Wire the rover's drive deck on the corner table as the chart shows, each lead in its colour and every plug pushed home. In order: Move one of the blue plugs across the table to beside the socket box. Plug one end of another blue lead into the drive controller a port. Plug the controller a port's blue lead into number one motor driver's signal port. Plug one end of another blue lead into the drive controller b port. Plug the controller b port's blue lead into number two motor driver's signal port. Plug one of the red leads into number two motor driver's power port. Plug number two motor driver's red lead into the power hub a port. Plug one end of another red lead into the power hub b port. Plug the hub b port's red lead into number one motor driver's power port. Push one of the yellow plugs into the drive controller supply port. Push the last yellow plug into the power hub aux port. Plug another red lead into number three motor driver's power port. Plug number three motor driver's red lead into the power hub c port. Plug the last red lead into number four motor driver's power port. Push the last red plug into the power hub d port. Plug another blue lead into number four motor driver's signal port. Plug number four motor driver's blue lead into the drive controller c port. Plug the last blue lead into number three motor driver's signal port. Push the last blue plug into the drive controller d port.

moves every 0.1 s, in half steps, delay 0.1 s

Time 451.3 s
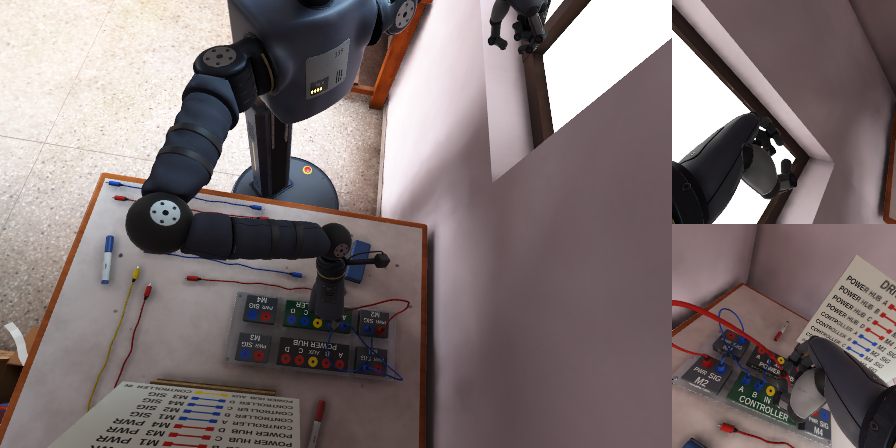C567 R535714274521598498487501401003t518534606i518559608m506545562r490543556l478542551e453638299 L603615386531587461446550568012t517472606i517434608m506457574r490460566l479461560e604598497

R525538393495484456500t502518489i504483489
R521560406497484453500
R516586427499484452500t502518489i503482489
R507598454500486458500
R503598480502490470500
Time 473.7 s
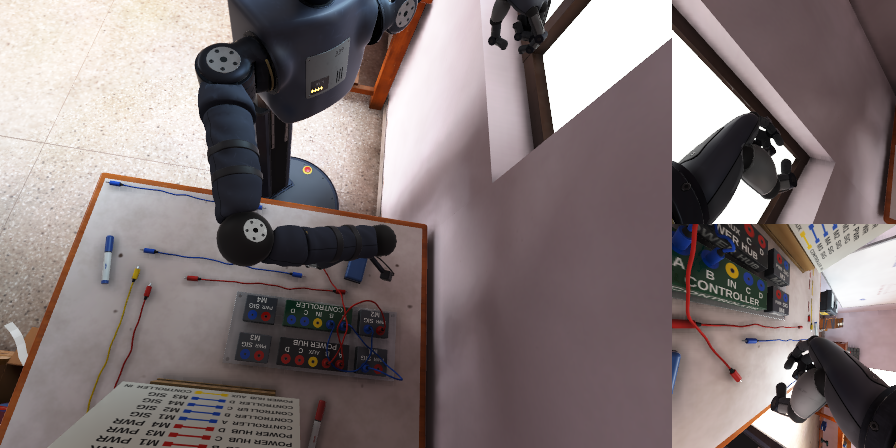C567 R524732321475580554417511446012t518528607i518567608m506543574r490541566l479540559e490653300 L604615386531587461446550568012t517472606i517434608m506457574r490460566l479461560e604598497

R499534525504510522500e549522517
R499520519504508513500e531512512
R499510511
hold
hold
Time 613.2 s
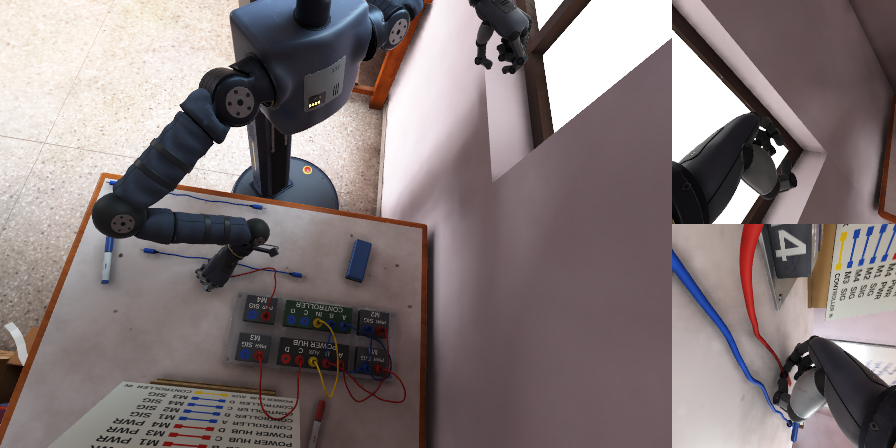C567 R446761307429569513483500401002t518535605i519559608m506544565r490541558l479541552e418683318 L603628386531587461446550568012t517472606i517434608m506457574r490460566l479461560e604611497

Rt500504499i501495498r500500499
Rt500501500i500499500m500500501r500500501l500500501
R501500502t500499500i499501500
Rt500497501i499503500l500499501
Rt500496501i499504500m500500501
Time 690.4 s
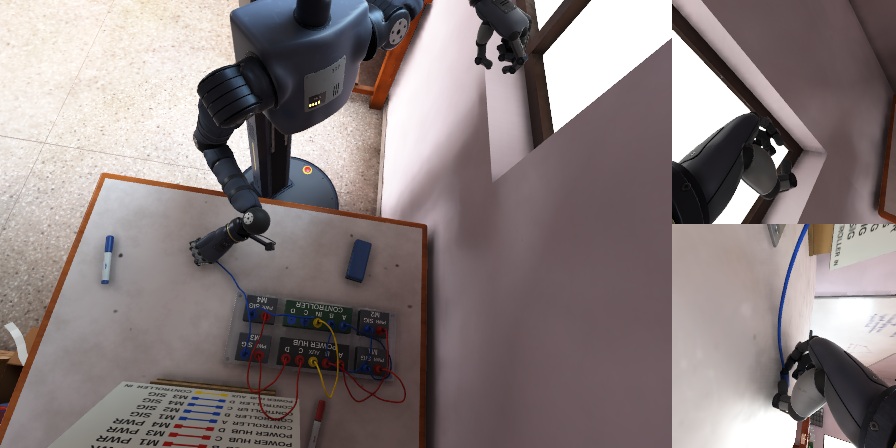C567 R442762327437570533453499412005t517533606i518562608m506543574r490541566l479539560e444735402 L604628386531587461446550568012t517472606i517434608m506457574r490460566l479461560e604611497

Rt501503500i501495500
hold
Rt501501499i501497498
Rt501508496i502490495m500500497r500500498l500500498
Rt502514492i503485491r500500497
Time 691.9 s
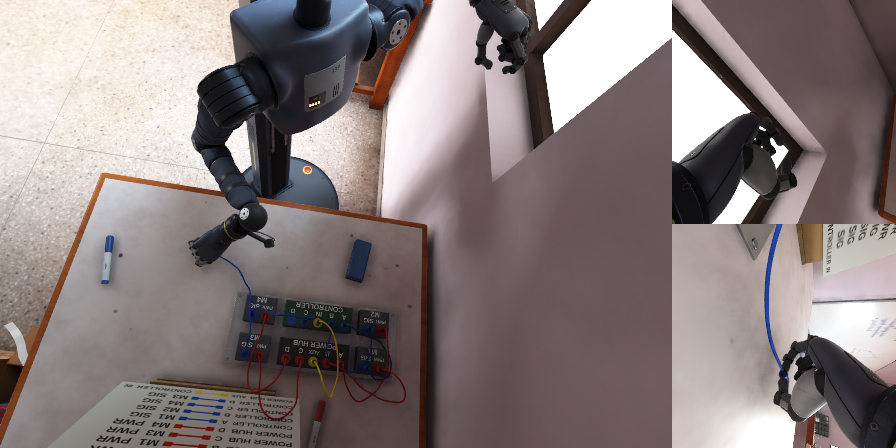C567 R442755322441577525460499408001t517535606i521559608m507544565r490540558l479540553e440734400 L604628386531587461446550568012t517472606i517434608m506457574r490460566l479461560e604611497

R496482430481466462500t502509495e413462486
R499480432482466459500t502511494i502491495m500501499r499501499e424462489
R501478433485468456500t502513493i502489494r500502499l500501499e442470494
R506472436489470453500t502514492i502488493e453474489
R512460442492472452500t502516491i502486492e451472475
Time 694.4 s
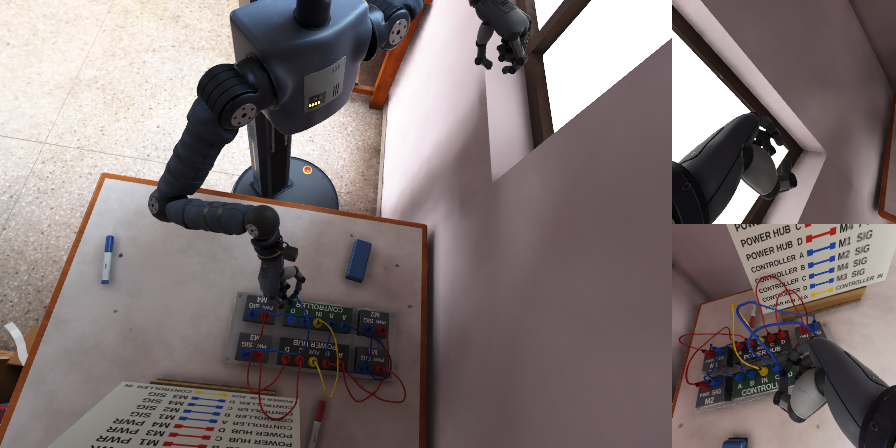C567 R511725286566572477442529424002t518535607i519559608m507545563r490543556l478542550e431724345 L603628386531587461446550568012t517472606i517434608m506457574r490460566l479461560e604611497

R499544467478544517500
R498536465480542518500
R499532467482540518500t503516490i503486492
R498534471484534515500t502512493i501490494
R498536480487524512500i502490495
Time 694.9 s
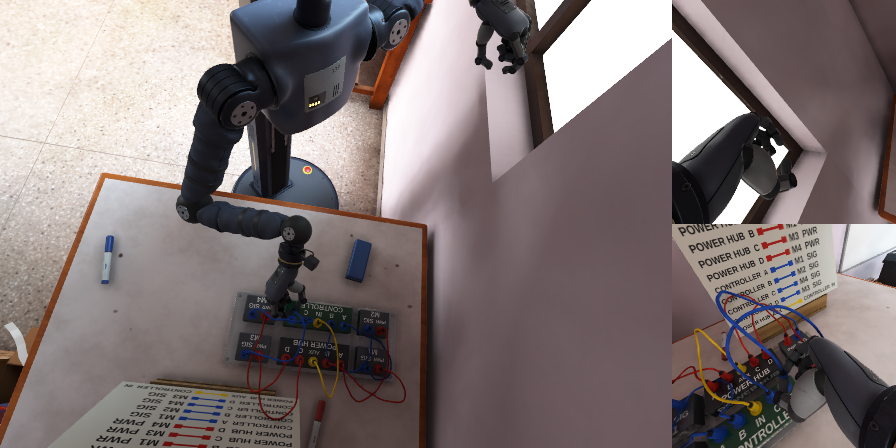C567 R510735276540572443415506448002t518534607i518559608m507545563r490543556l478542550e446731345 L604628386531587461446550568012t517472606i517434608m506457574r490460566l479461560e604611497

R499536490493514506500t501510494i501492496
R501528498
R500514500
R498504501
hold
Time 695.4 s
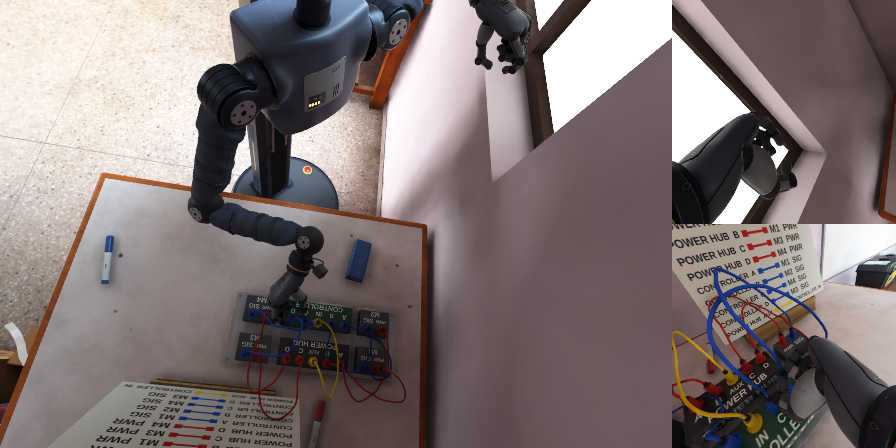C567 R510742274531571437410500456003t518534607i518559608m507545563r490543556l478542550e448733347 L603628386531587461446550568012t517472606i517434608m506457574r490460566l479461560e604611497

R500500500
R501504502
R501514502501500502500e496498499
R501518504
R501514502
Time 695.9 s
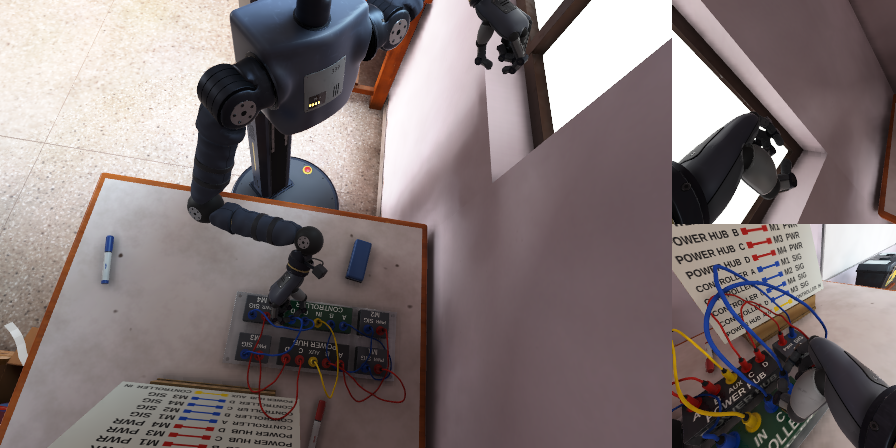C567 R510743274531571437410500456003t518534607i518559608m507545563r490543556l478542550e447732347 L604628386531587461446550568012t517472606i517434608m506457574r490460566l479461560e604611497

R500512500
R500510500
R500510500
Rt501511494i502491495
Rt500513493i502489494
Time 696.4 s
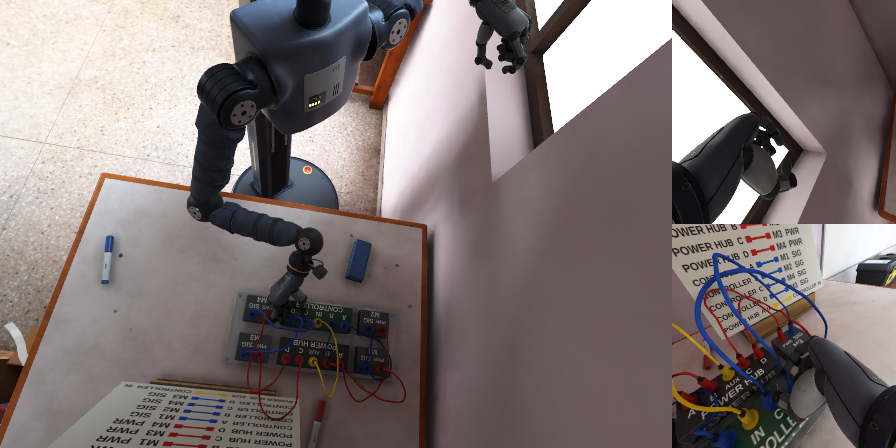C567 R510746274531571437410500456003t520534606i518559608m507545563r490543556l478542550e447733348 L604628386531587461446550568012t517472606i517434608m506457574r490460566l479461560e604611497

Rt500515492i503487493
Rt500517491i503486492
R499502498t500519489i502483490
R498494499t501517490i499485490
R500492500t502513492i501487492
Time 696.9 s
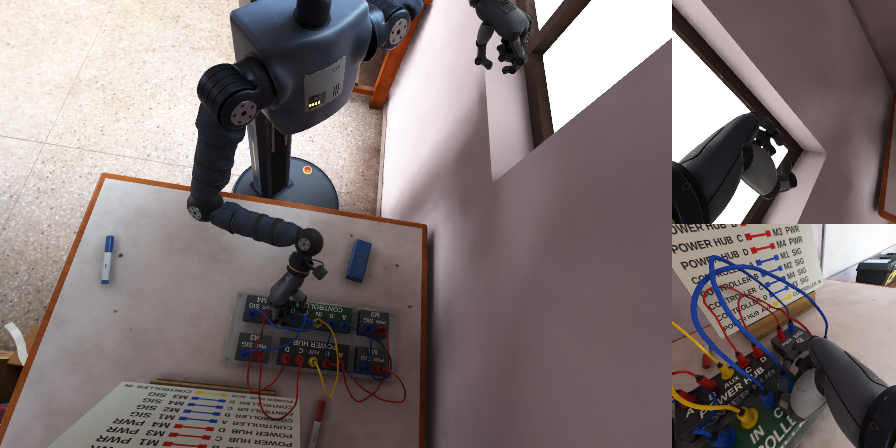C567 R510747274531571437410500456002t517535606i519559609m507545563r490543556l478542550e447733348 L604628386531587461446550568012t517472606i517434608m506457574r490460566l479461560e604611497

R499494498t502509495i501491495m500501499r500501499
Rr500501500
R499502498i502492495
R500506500m500500501
R500510500
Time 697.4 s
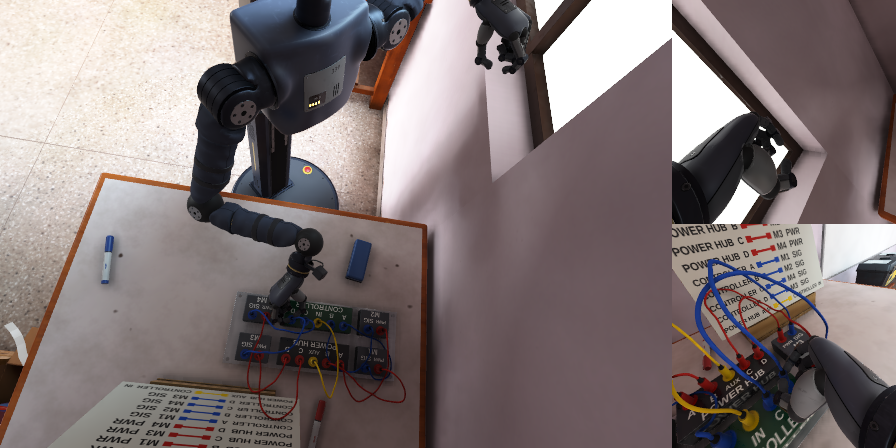C567 R510746274531571437410500456003t518535606i519559609m507546562r490544556l478542550e447733348 L604628386531587461446550568012t517472606i517434608m506457574r490460566l479461560e604611497

hold
hold
hold
R500502500t501509496
Rt501511495i501490495
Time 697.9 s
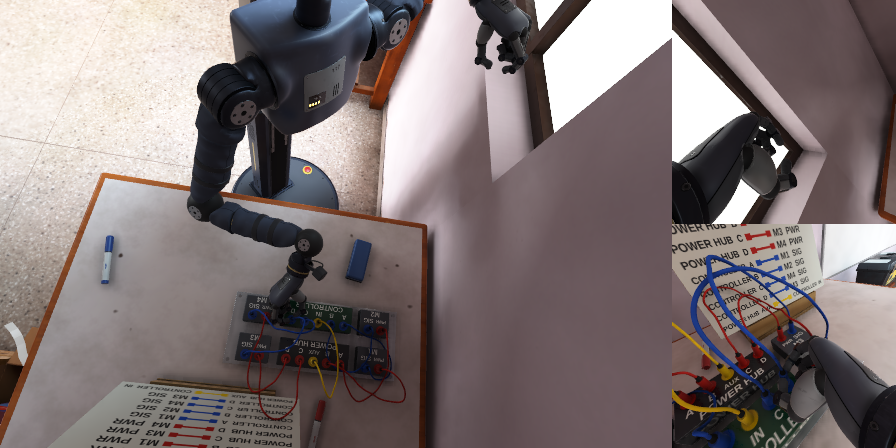C567 R510747274531571437410500456003t518535606i519559608m507546563r490544556l478542550e447733348 L604628386531587461446550568012t517472606i517434608m506457574r490460566l479461560e604611497

R501504502t502513493i502487493
R501508504t502515491i503486491
R501512504t502517490i503484491
R501512502t502519488i504483489
R501512502
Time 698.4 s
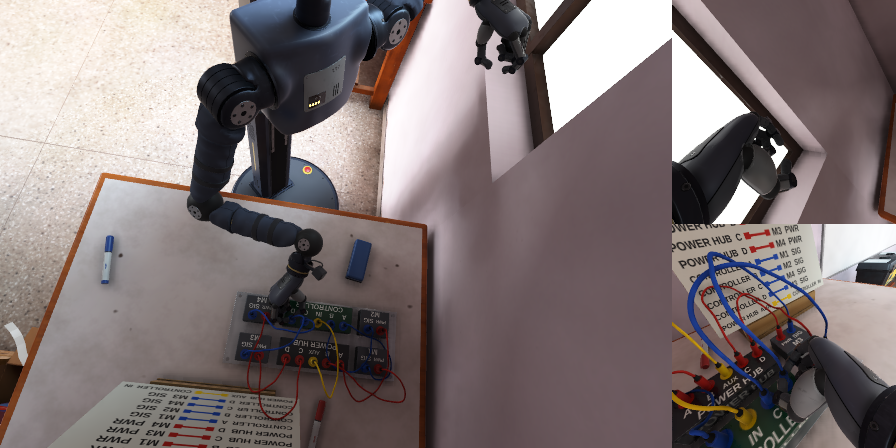C567 R509748274531571437410500456003t519535606i518559608m507546563r490544556l478542550e447733349 L603628386531587461446550568012t517472606i517434608m506457574r490460566l479461560e604611497

R501512502
R501514502
R501514504
R503514503
R505514503
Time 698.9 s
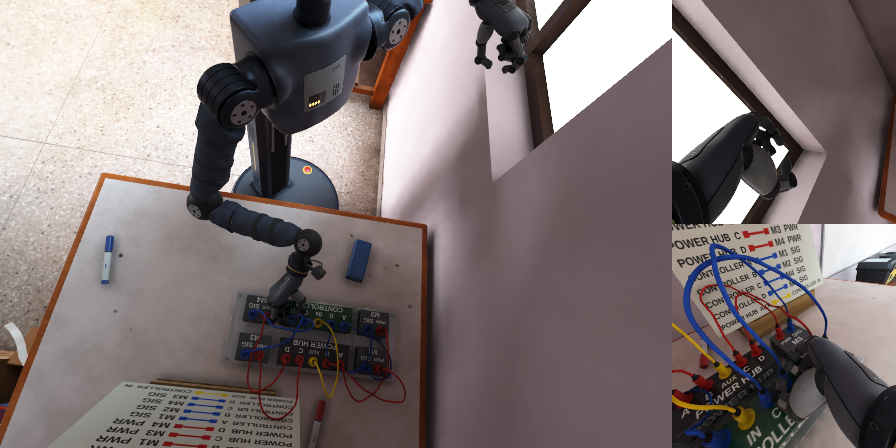C567 R509749274531571436410500456003t521535606i518559608m507546563r490544556l478542550e447733349 L603628386531587461446550568012t517472606i517434608m506457574r490460566l479461560e604611497

R504514501
R504514499
hold
Rt499519488i504483490
R502510501
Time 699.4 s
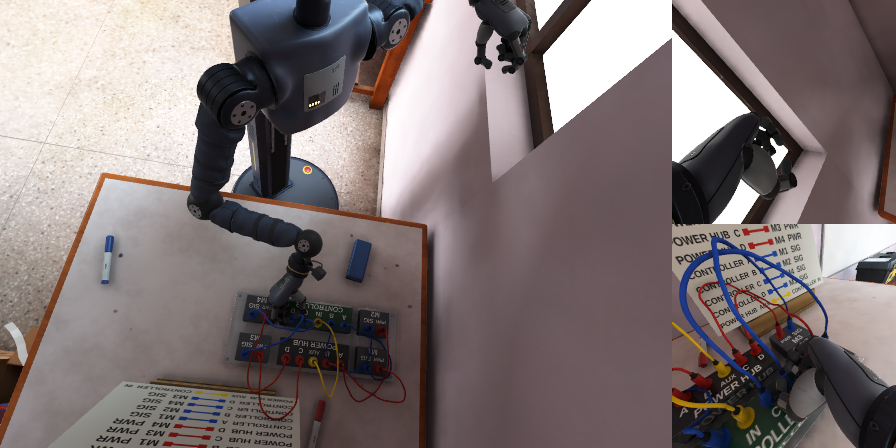C567 R509750274531571437410500456003t521535606i518559607m507546563r490544556l478542550e447733349 L603628386531587461446550568012t517472606i517434608m506457574r490460566l479461560e604611497

hold
hold
hold
R501508502t499511494i502490495
R500508500t500501500i500499500
R500506500t500499500i500501500
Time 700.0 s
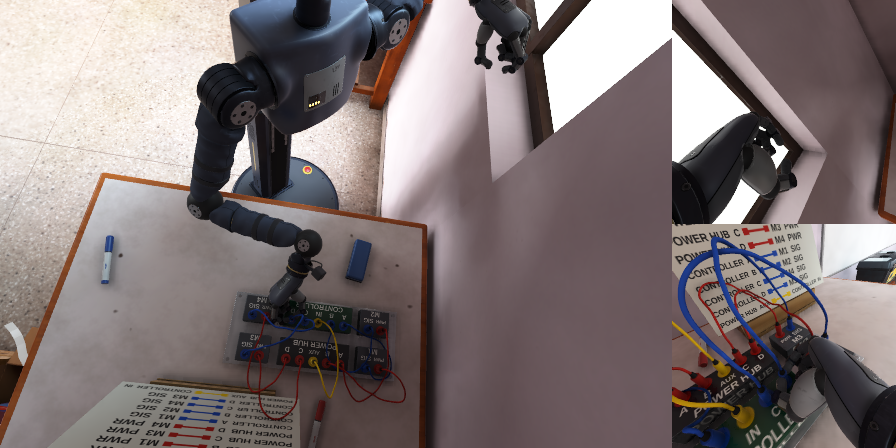C567 R509750274531571437410500456003t520535606i518559608m507546563r490544556l478542550e447733350 L603628386531587461446550568012t517472606i517434608m506457574r490460566l479461560e604611497

R500502500t500497500i500503500
R499488502500500500500t500496500i499504500e498496492
R497474505t499494500i499506500m500499502r500499502l500499501e495494489
R490456517t498496501m500498506r500499503l500499503
R484440532t498497500m500498507r500498506l501498506
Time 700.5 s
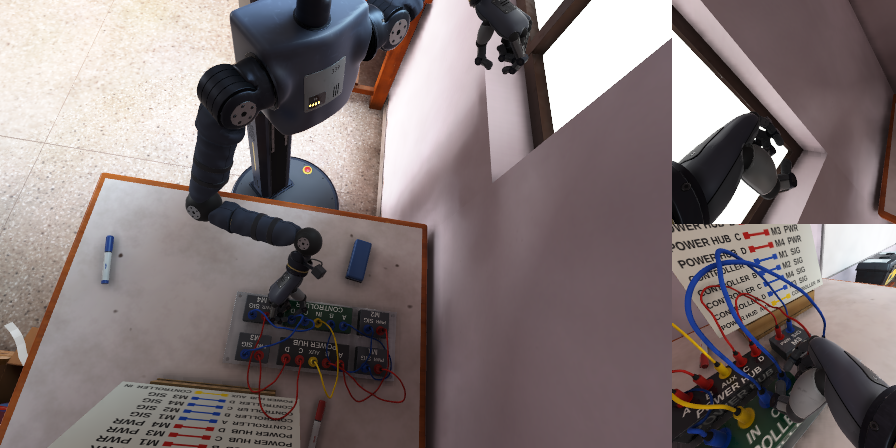C567 R509745276531571437410500456011t519529606i517565608m507544565r490543557l478541552e446733348 L604628386531587461446550568012t517472606i517434608m506457574r490460566l479461560e604611497

R479418544t498499500m500499507r500499503l501499504
R478408546m499500506r500497504l501497504
R489436532504492499500r500499504l500499504
R501474516510482497500r500499505l500499503
R510492512515472496500m500500501r500500502
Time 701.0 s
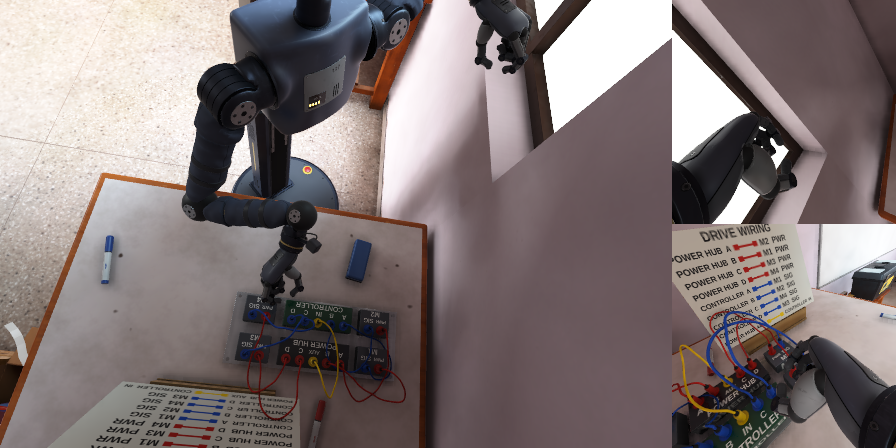C567 R505728285536573441413502450012t518528606i517566608m506543574r490540564l478539559e443732348 L604628386531587461446550568012t517472606i517434608m506457574r490460566l479461560e604611497

R513492515522462496500r500500502l501500501
R513490517524456497500
R511490518525454499500
R505490517523454502500
R496490516520452505500
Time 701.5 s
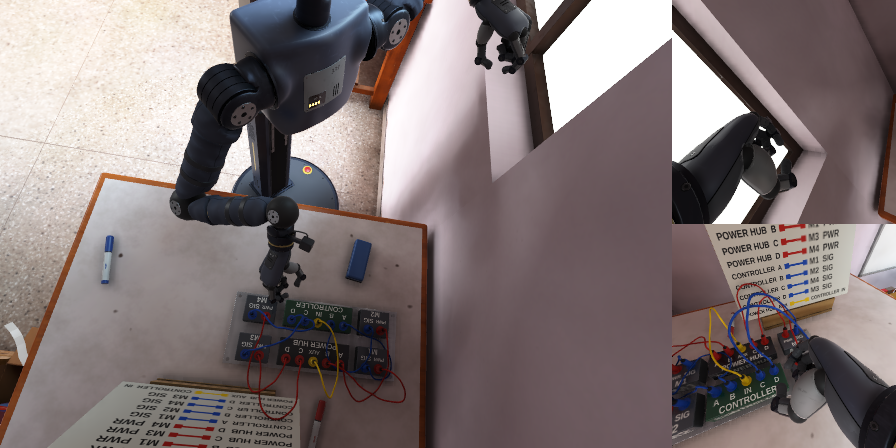C567 R509726291553581475438517423012t517528606i517567608m506543574r490540566l479539560e436728346 L604628386531587461446550568012t517472606i517434608m506457574r490460566l479461560e604611497

R488492516517450510500e450466485
R482492516516448512500e447460484
R475492516512448513500e447458488
R469492515510448514500
R462494513507448517500
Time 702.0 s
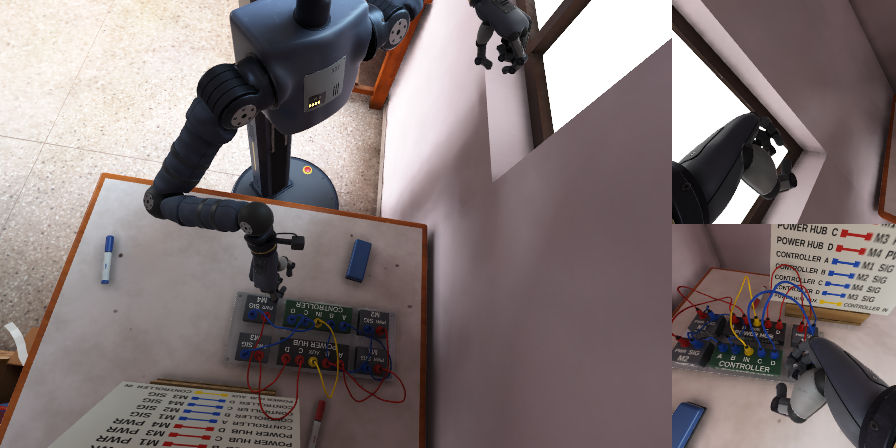C567 R503725297547588511477524405012t517528606i517567608m506543574r490540566l479539560e422718343 L603628386531587461446550568012t517472606i517434608m506457574r490460566l479461560e604611497

R455496511503448516500
R446496509497448518500
R438496510492448517500
R431496507490448515500
R429498506489450514500
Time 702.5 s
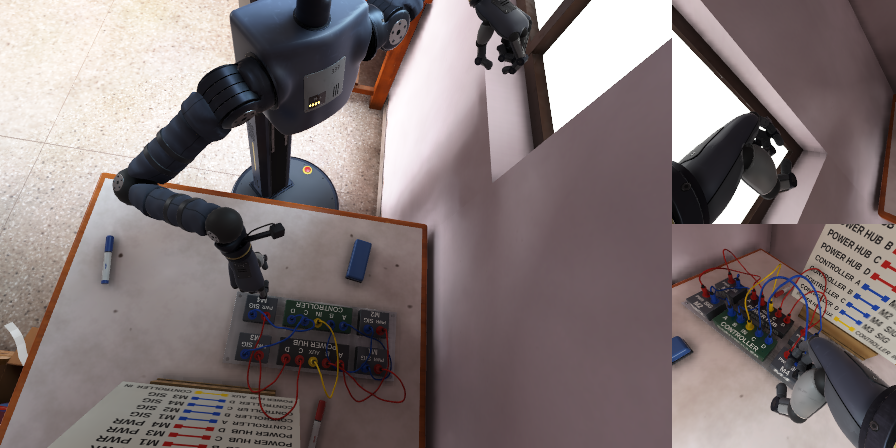C567 R487724300523594525521520404012t517528606i517567608m506543574r490540566l479539560e409708350 L603628386531587461446550568012t517472606i517434608m506457574r490460566l479461560e604611497

R437498506489456512500
R445498505488462510500
R459498503492470507500
R471500502493480506500
R484500501497490503500
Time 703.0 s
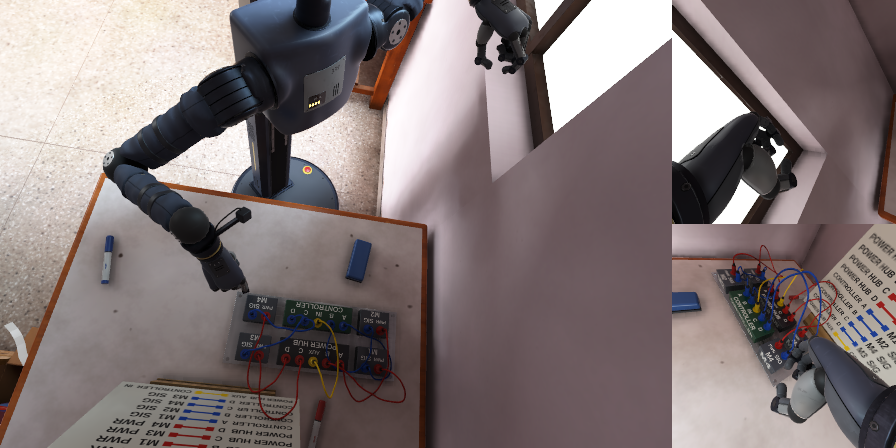C567 R474723301509597521548514414012t517528606i517567608m506543574r490540566l479539560e404707360 L603628386531587461446550568012t517472606i517434608m506457574r490460566l479461560e604611497

hold
hold
hold
hold
hold
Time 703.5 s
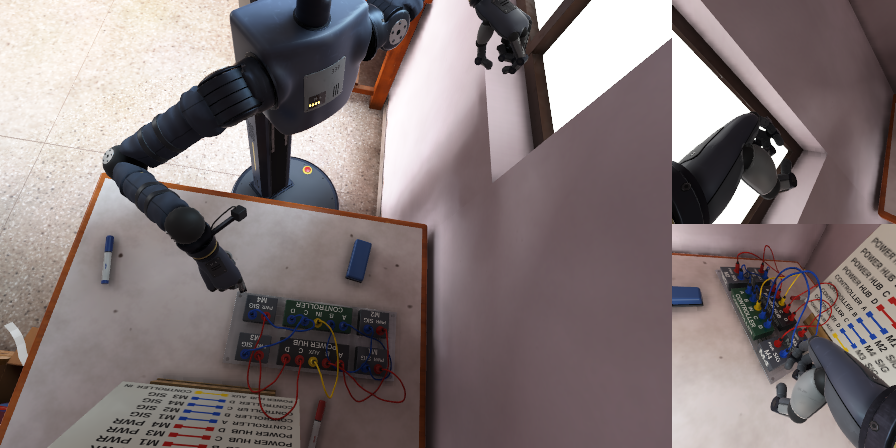C567 R473723301508598521549514414012t517528606i517567608m506543574r490540566l479539560e404707361 L603628386531587461446550568012t517472606i517434608m506457574r490460566l479461560e604611497

hold
hold
hold
hold
hold
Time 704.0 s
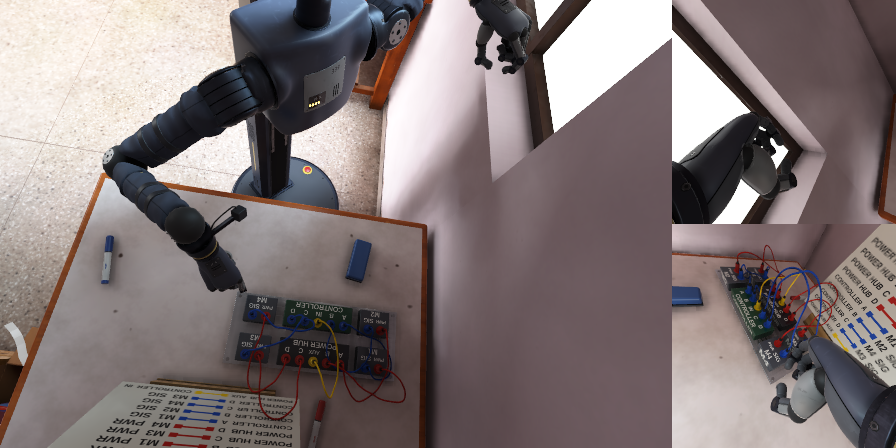C567 R473723301508598521549514414012t517528606i517567608m506543574r490540566l479539560e404707361 L603628386531587461446550568012t517472606i517434608m506457574r490460566l479461560e604611497

done
